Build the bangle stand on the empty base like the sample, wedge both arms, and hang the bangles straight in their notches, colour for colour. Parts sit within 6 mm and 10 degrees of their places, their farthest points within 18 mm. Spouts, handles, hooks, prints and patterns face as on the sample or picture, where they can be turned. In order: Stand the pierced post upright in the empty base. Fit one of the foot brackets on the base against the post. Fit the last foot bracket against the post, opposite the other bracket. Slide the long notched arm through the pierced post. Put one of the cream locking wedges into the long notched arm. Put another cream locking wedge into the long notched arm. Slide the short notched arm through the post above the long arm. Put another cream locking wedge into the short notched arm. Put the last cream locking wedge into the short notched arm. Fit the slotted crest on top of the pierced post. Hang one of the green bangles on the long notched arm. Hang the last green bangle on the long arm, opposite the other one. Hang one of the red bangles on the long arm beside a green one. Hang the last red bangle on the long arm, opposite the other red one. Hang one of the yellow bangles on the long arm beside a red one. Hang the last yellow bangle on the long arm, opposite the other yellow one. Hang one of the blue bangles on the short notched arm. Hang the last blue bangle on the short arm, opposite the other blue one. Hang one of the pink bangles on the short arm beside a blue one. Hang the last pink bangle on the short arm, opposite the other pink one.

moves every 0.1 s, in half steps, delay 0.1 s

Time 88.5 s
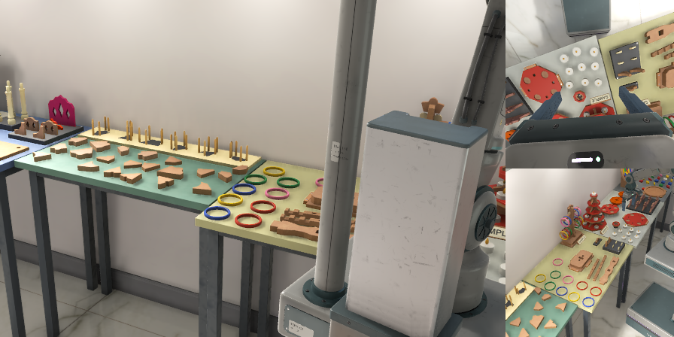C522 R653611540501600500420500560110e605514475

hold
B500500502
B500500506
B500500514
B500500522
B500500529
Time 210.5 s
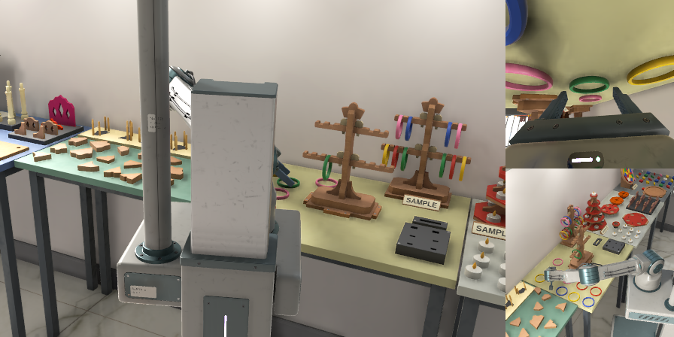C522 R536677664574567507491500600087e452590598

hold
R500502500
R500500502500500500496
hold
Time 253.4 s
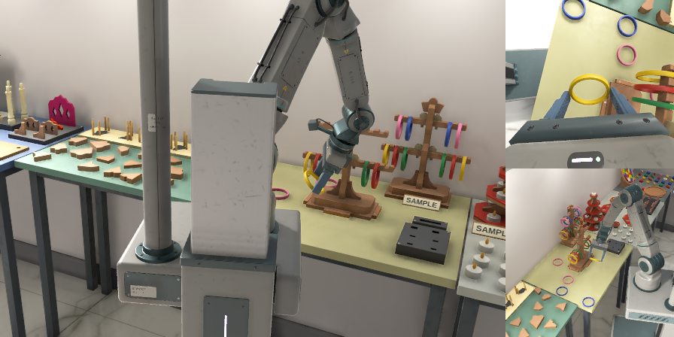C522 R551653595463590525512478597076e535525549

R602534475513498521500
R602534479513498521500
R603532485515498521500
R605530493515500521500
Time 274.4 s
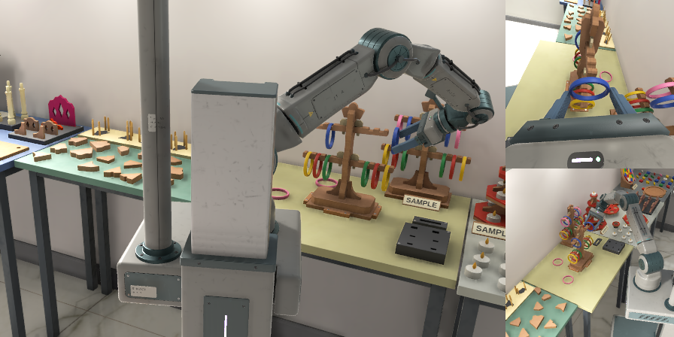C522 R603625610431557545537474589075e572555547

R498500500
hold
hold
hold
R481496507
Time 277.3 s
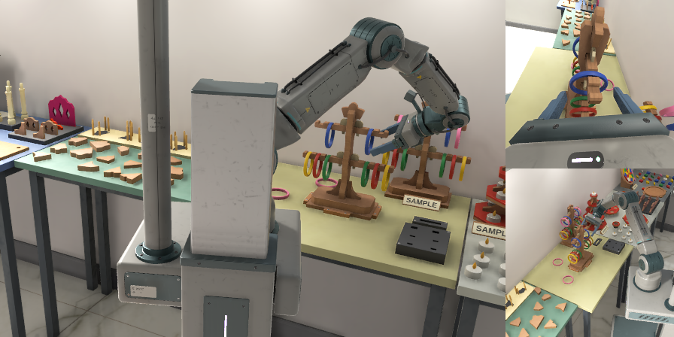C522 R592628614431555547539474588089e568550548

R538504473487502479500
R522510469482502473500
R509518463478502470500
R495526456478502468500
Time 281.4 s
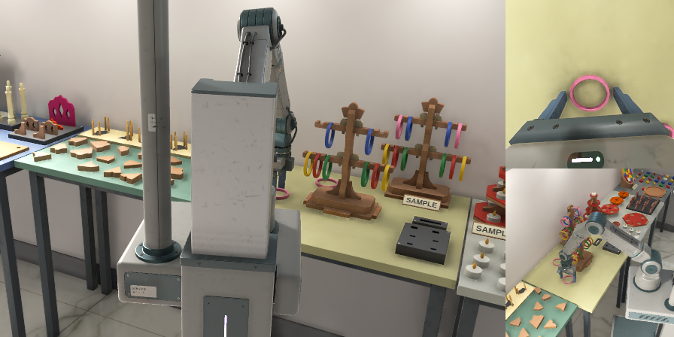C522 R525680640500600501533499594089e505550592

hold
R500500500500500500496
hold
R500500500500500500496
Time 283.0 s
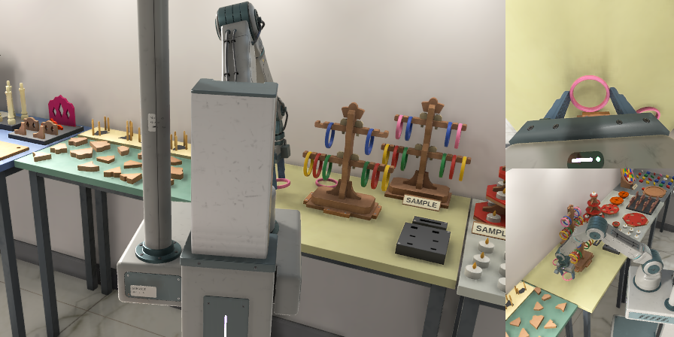C522 R525671640518598492534501594075e490548591

R506462496485502463500
R508462497485502463500
R510462495485502463500
R508460495485502463500
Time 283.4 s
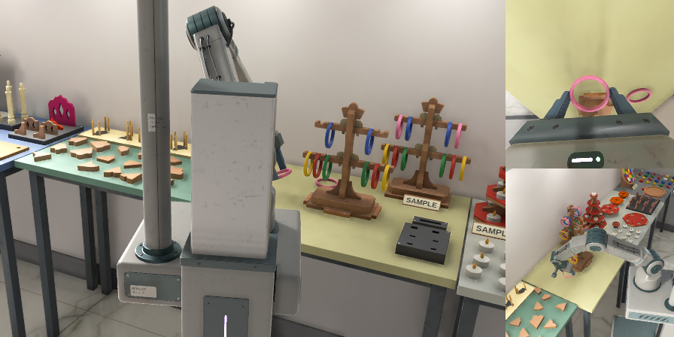C522 R527663639543589482536502593075e473553590

R510462497485500463500
R512462497485500463500
R512460497485502463500
R514458497487502463500
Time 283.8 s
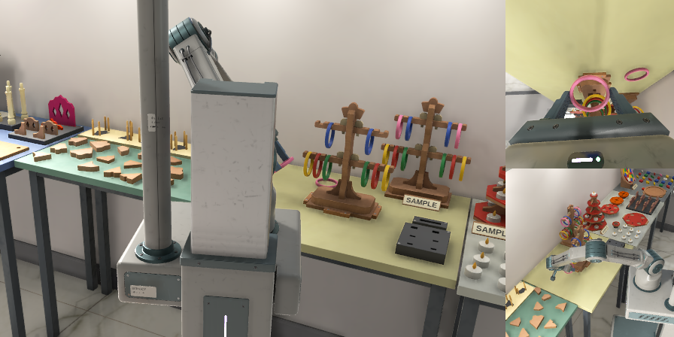C522 R528654638564572473537502593075e460561590

R516454497487500463500
R518450497485500463500
R520444495485500463500
R524440496485500463500
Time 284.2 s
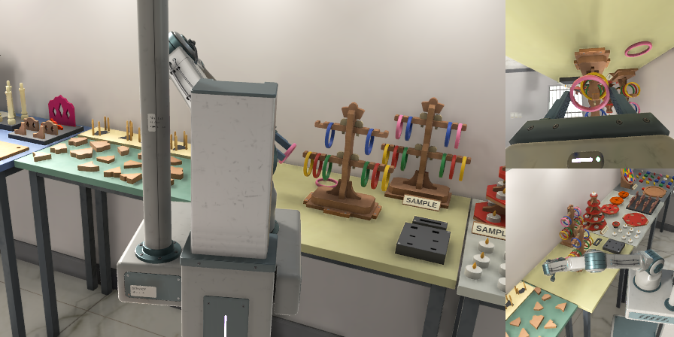C522 R532645638580549466538501592075e452569591

R526434494487500463500
R531434492487502461500e486532503
R537438491487500463500
R543448491486500467500
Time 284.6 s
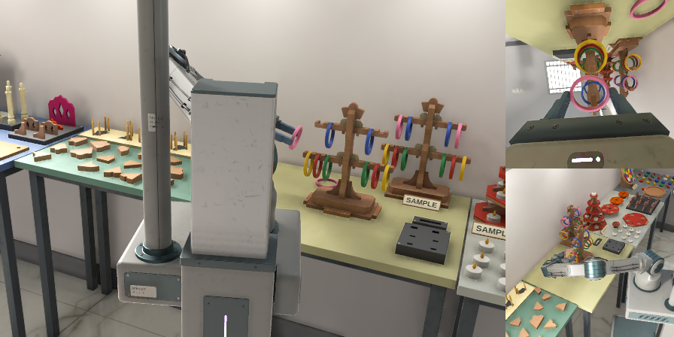C522 R537631636590522462539500592075e448576591

R537466493490500475500
R528484494493500481500
R516494497
hold
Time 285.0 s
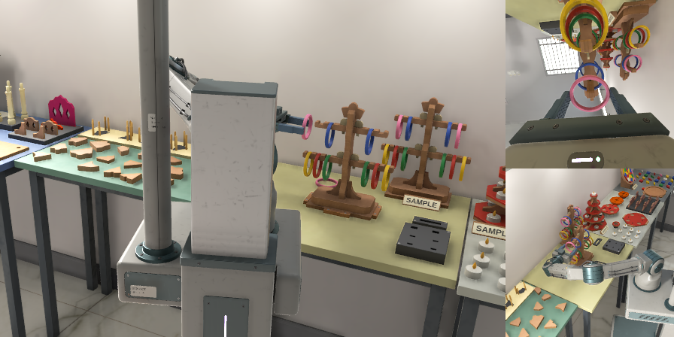C522 R544623635592501461539499592075e447583593

R500500500500500500500
hold
R502500498
R515500493
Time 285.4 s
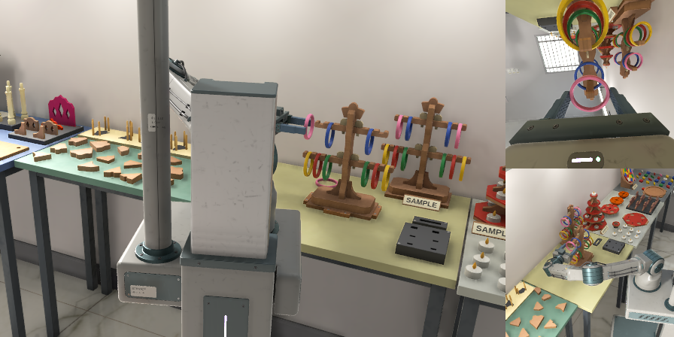C522 R545623635592500461539499592075e447584593

R527502488500500502500
R535504484
R537504485
R527506488
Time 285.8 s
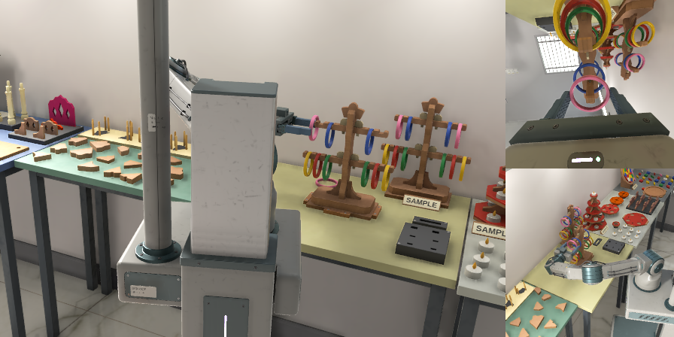C522 R550624633592501461539500592075e449583594

R515512493
R504516498
R502516500
hold
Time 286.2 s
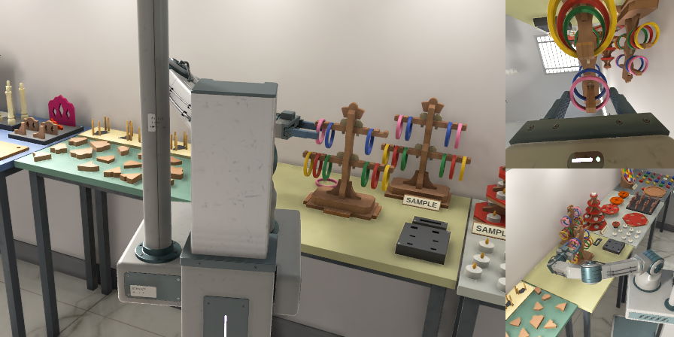C522 R554626631592500461539500592075e450585595

hold
R500500500
hold
R500500500500500500514
hold
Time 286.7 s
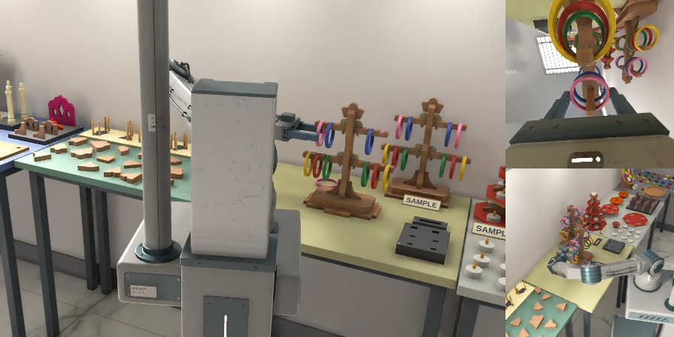C522 R554627631592501461539500592075e450585595

hold
hold
R498500502
R481498507
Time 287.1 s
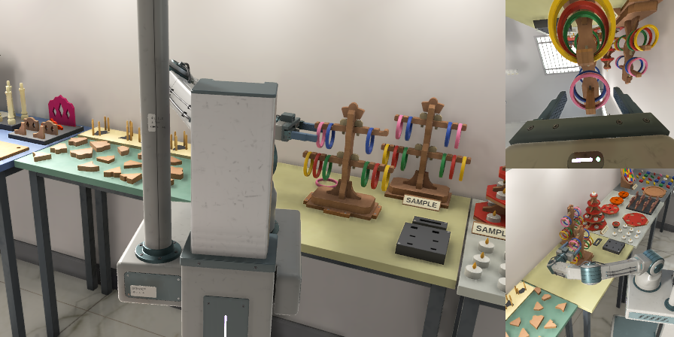C522 R554627631592501461539500592089e450585595

R465496516
R454496525503500508500
R455498535507500519500
R469506548510500527500
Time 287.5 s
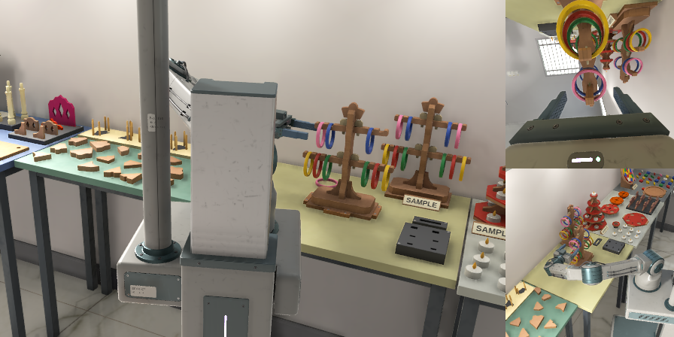C522 R546627635592505461539500592089e449584594

R484518559512498533500
R501536570514498535500
R515550573514498535500
R529566570513498537500
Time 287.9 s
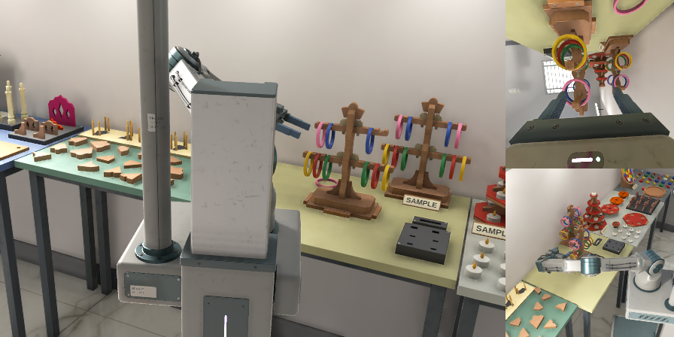C522 R543631648588529464538501593089e456578596

R540578565513498537500
R548586554516498535500
R555590542516496535500
R562588530516496535500
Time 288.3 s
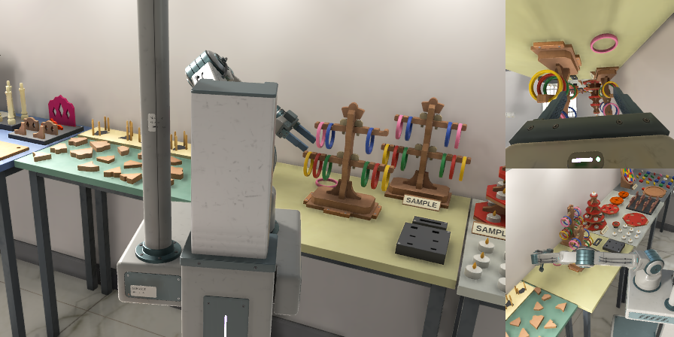C522 R552648661578554469537501593089e473581604

R565584521516496535500
R559576510516496533500
R550564503514496531500
R534550500510498525500
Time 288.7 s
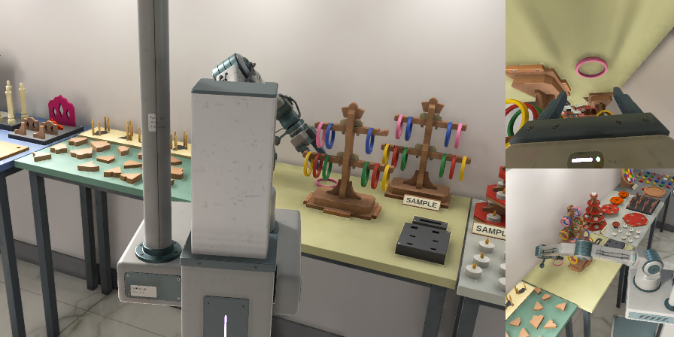C522 R565665665563574477534500594089e490583607

R520540499507498517500
R508522499505498508500
R500508500
hold
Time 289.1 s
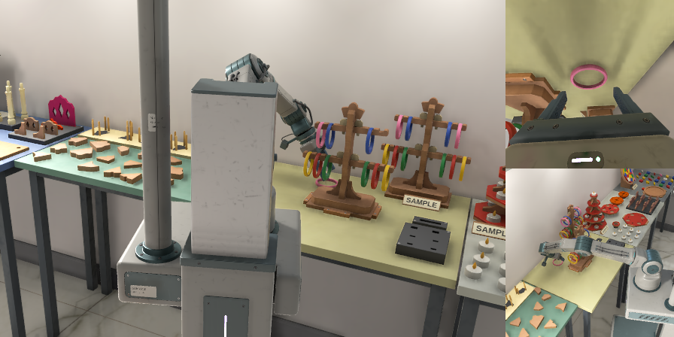C522 R568671665555582482533499595089e499583607

hold
R502512498
R504524498
R502528498
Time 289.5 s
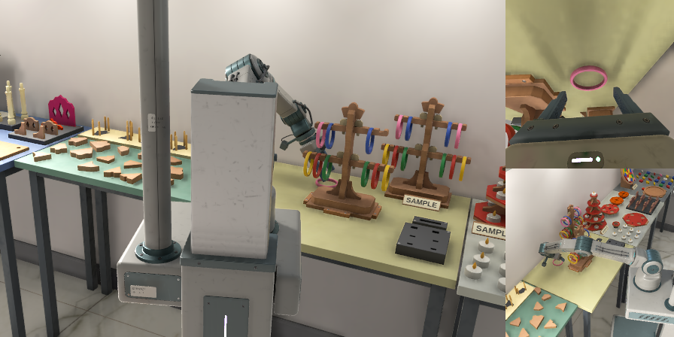C522 R568673664555582482533499595089e499583608

R500524500
R500520500
R500518500
R500510500
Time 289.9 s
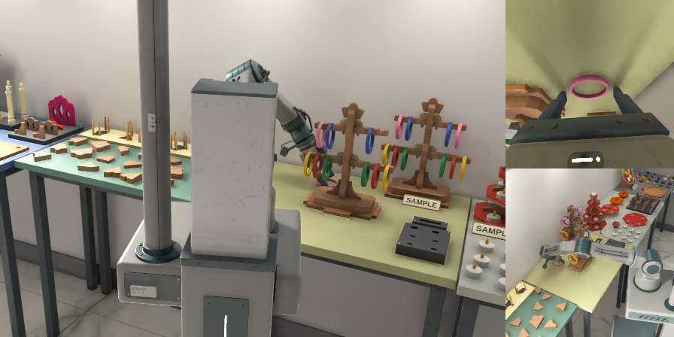C522 R569678665555582482533499595089e499587608

hold
hold
R500500498498500500496
hold
R500500500500500500496
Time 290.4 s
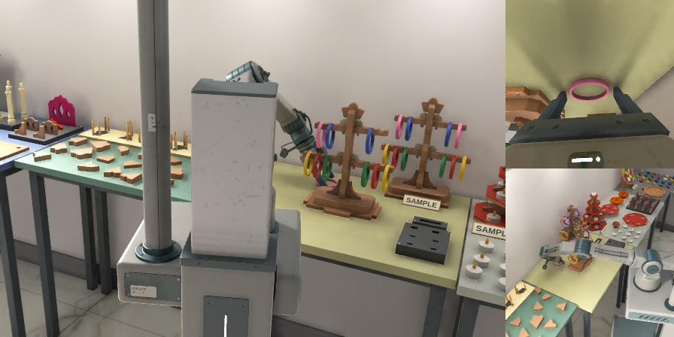C522 R569679664555582481533500595085e499588609

hold
R500500500500500500496
hold
R500500500500500500496
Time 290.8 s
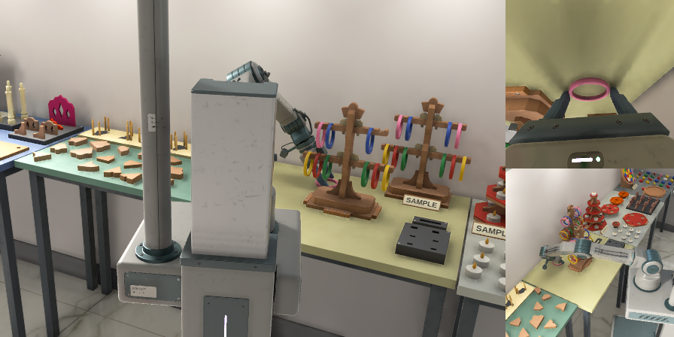C522 R569679664555582481533500595077e500588609

hold
R500496500500500500496
R500484500
R500468500502500502500
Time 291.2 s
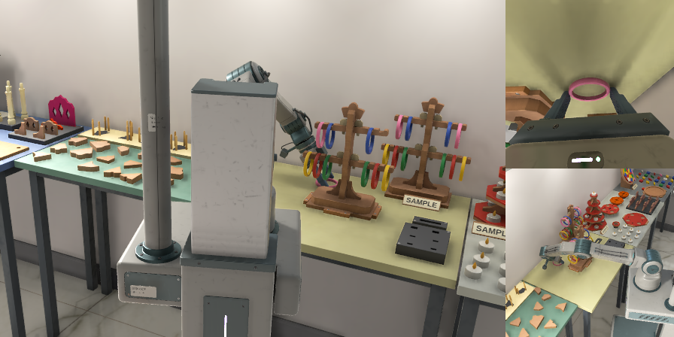C522 R569679664555582481533500595075e500588609

R502462500505500510500
R506458498509500519500
R512446495512498527500
R519430491516498531500
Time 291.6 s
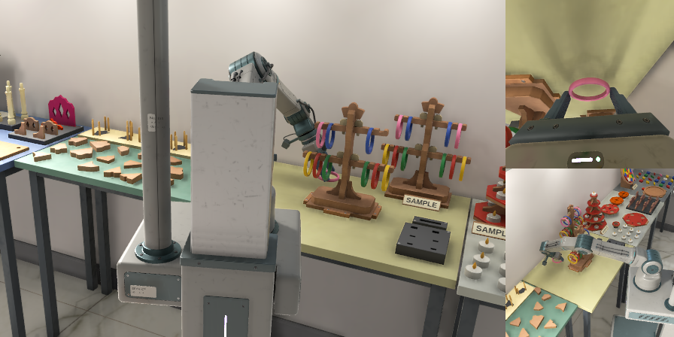C522 R569672664549586484532499595075e502580607

R525416486518498533500
R531408482518496533500
R536404478516496533500
R540404475516498531500
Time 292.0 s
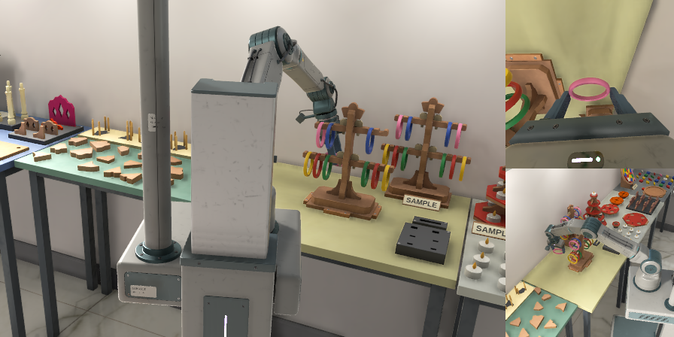C522 R574655662529596496531495595075e515561597

R542406471514498529500
R542406467514498527500
R543410463516498527500
R545414459516498529500
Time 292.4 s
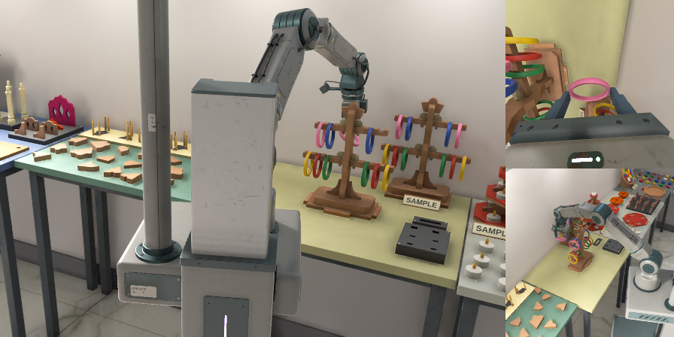C522 R583635655508599507531491595075e529549585

R548418451516496529500
R550424445516496529500
R548432437516496531500
R549442431518498533500
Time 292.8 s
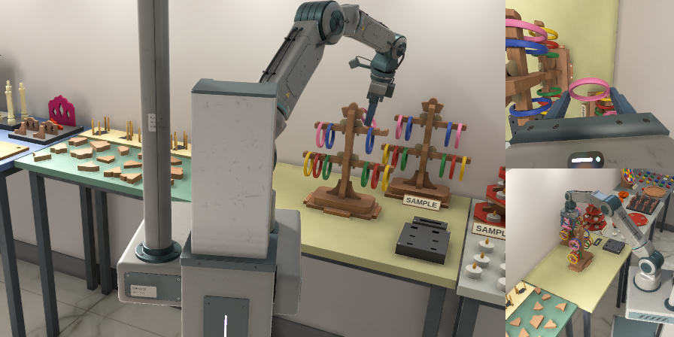C522 R593617645487597518531486594075e541543572

R549460423518498533500
R546476417518496533500
R538500416520496533500
R530522418520498533500
